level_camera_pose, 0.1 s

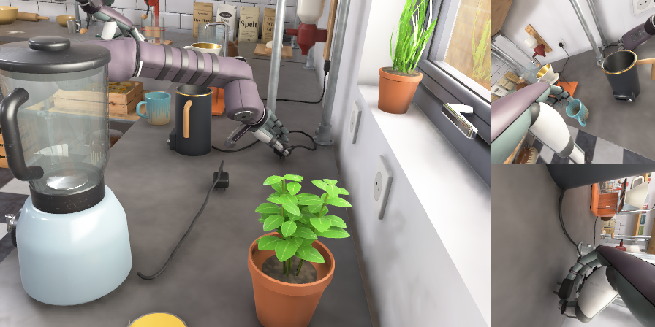R 127 457 1048, 71 68 18, -31 7 95, 33, tips 16 14 140, 22 60 141, 4 62 141, -12 54 136, -27 56 120. L -321 277 1152, 0 100 0, -77 0 -64, 114, tips 15 24 137, 21 -109 141, 4 -109 141, -13 -110 136, -28 -111 118. Camera 1390, 3 44 90, 100 -7 0
R532614512571568518469507595033t500500500i500500500m500500500r500500500l500500500 L420569538500600500423500436114t500500500i500500500m500500500r500500500l500500500

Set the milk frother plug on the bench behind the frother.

R532614512571568518469507595039t500496500i500504500m500505500r500505500l500505500
